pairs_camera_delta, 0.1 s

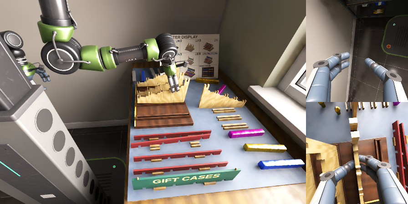R 108 -66 699, 28 79 54, 3 55 -83, 2, tips 0 -10 144, 12 9 146, -12 9 146. L -592 -101 763, 7 42 90, 11 90 -43, 36, tips 0 27 146, 12 -26 147, -12 -26 147. Base. Camera 523, 1 -77 -64

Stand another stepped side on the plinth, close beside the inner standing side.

R: position x=-2 y=+9 z=+7 rotation rx=+0.0 ry=-0.1 rz=+0.1 grip=-2 thumb thumb_x=+0 thumb_y=+30 thumb_z=-19 index index_x=+0 index_y=-26 index_z=-15 middle middle_x=+0 middle_y=-27 middle_z=-15 | L: position x=+0 y=+0 z=+0 grip=+1 thumb thumb_x=+0 thumb_y=+0 thumb_z=+0 index index_x=+0 index_y=+0 index_z=+0 middle middle_x=+0 middle_y=+0 middle_z=+0
